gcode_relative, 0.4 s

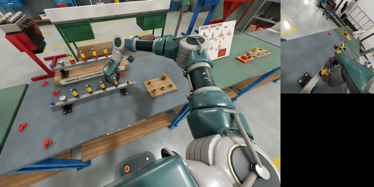R 564 -35 125, 3 -3 -100, -28 96 -4, 15, tips 15 29 125, 24 59 125, 5 59 125, -10 43 56, -22 42 51. Base. Camera 123 -31 552, 55 -22 -80, -37 -93 0

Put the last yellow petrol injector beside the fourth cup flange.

G91 G1 X-0.1 Y-3.3 Z20.9 A-0.1 B-0.4 C0.0 S29.9
M100 (thumb) 0.4 -8.7 0.2
M100 (index) 0.4 11.8 0.5
M100 (middle) 0.0 10.0 0.0
M100 (ring) 0.3 -1.5 3.4
M100 (little) 0.6 -2.0 2.0
